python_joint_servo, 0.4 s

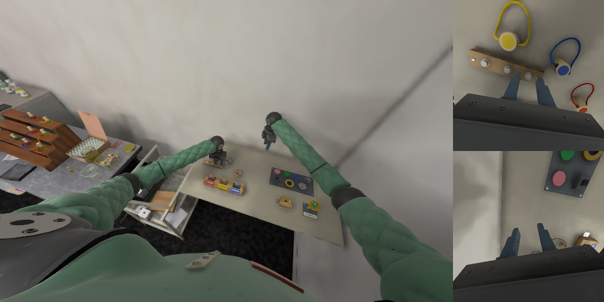R joints 45 19 -50 78 43 -97 -68, 864 -88 171, 0 0 -100, -95 -31 0, 36. L joints 32 33 -52 88 44 -86 40, 741 214 40, 0 0 -100, -1 -100 0, 32. Torso joints 946. Base. Camera 142 18 905, 63 15 -76, 22 -98 0
right.servo_j([0.782, 0.325, -0.865, 1.356, 0.753, -1.699, -1.186])
right.gripper.move(0.036)
left.servo_j([0.555, 0.580, -0.910, 1.543, 0.775, -1.499, 0.694])
left.gripper.move(0.032)
torso.move(0.946)
base.move(0.000, 0.000, 0.000)

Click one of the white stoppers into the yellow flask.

left.servo_j([0.550, 0.572, -0.913, 1.523, 0.767, -1.483, 0.687])
